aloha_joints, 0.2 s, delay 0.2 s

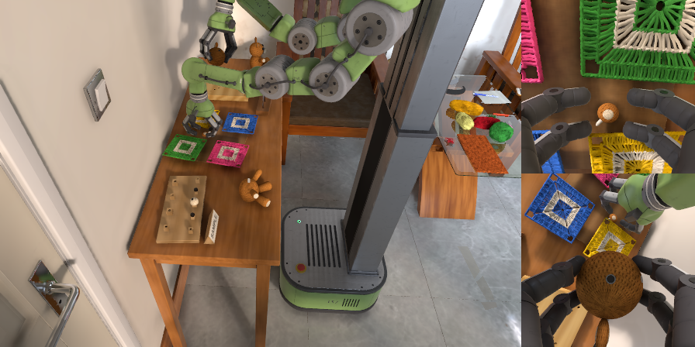R joints 18 -12 69 68 131 165 70, 504 -229 1027, 18 35 -92, 83 45 34, 43, tips 20 -28 144, 18 30 145, -18 32 145, -18 -30 145. L joints -30 26 33 24 149 100 -11, 546 -72 808, 0 0 -100, 98 -17 0, 32, tips 19 24 131, 18 -24 131, -18 -23 131, -18 23 131. Torso joints 753. Base. Camera 301 984 1643, 2 -72 -70, -100 -5 2
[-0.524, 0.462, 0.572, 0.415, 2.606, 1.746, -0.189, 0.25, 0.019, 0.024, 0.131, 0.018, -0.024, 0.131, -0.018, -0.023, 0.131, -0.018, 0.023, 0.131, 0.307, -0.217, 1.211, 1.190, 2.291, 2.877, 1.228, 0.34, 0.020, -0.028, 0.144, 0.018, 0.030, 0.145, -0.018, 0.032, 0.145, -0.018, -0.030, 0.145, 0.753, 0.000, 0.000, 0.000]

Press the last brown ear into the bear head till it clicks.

[-0.525, 0.504, 0.476, 0.407, 2.644, 1.649, -0.153, 0.25, 0.019, 0.024, 0.130, 0.018, -0.023, 0.130, -0.018, -0.023, 0.130, -0.018, 0.023, 0.130, 0.307, -0.217, 1.211, 1.190, 2.291, 2.877, 1.228, 0.22, 0.018, 0.014, 0.122, 0.019, -0.029, 0.107, -0.017, -0.029, 0.101, -0.018, 0.029, 0.104, 0.753, 0.000, 0.000, 0.000]
